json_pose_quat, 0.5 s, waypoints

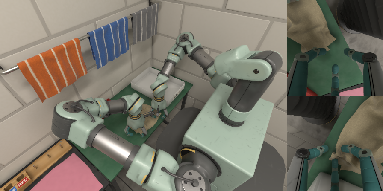R 361 -147 835, -5 0 -100, 100 0 -5, 37, tips 0 -28 146, 23 12 145, -23 13 145. L 370 51 885, 0 0 -100, -100 0 0, 52, tips 0 34 147, 29 -17 147, -29 -16 147. Base. Camera 49 362 1625, 45 -53 -72, -78 -62 -3
{"right": {"position": [0.361, -0.147, 0.835], "rotation": [0.015, -0.706, -0.707, 0.017], "gripper": 0.037, "thumb": [0.000, -0.028, 0.146], "index": [0.023, 0.012, 0.145], "middle": [-0.023, 0.013, 0.145]}, "left": {"position": [0.370, 0.051, 0.885], "rotation": [0.000, 0.709, -0.705, 0.000], "gripper": 0.052, "thumb": [0.000, 0.034, 0.147], "index": [0.029, -0.017, 0.147], "middle": [-0.029, -0.016, 0.147]}, "base": [0.000, 0.000, 0.000]}

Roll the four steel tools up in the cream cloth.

{"right": {"position": [0.363, -0.147, 0.832], "rotation": [0.017, -0.707, -0.707, 0.018], "gripper": 0.029, "thumb": [0.000, -0.024, 0.146], "index": [0.019, 0.011, 0.145], "middle": [-0.021, 0.012, 0.146]}, "left": {"middle": [-0.030, -0.017, 0.147]}}
